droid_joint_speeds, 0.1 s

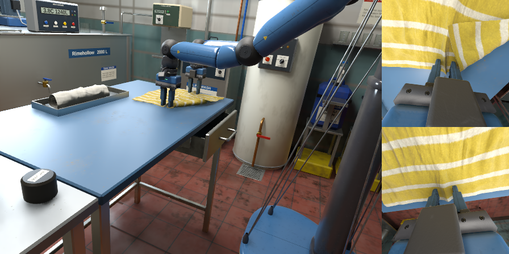R joints -9 44 43 0 -87 -81, 664 -120 874, 0 0 -100, 100 1 0, 35. L joints -4 40 51 0 -90 -85, 656 173 874, 0 0 -100, -100 -2 0, 25. Torso joints 720. Base. Camera 136 1099 1194, 37 -85 -37, -90 -43 10

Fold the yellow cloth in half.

[0.01, -0.02, 0.07, 0.02, -0.06, -0.01, 0.71, -0.02, 0.00, 0.03, -0.03, -0.05, 0.01, 0.84, 0.000, 0.000, 0.000, 0.00]
